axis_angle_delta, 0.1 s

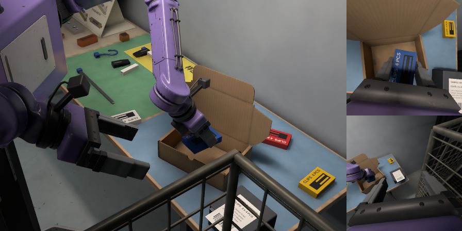R 458 -257 1183, 79 36 -50, 45 -89 7, 94. L 529 104 935, 36 38 -85, 73 -68 0, 57. Base. Camera 630 -730 1632, -17 78 -60, 98 22 1

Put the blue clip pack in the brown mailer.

right position: 0.0 0.0 0.0
left position: -2.0 3.8 -1.4; rotation: 0.00 0.00 1.00 10.9; gripper: 5.6
base: 0.0 0.0 0.0
